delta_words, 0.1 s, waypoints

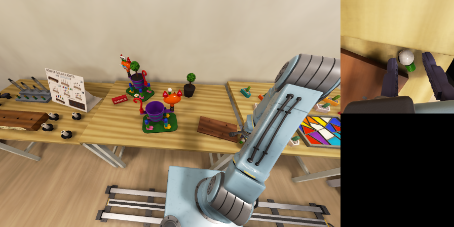R 466 664 338, 18 98 6, 31 0 -95, 35. Base. Camera 695, 0 78 63, 100 0 0

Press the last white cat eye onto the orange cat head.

R right 3 down 13 near 2 tipaway 0 B500500500
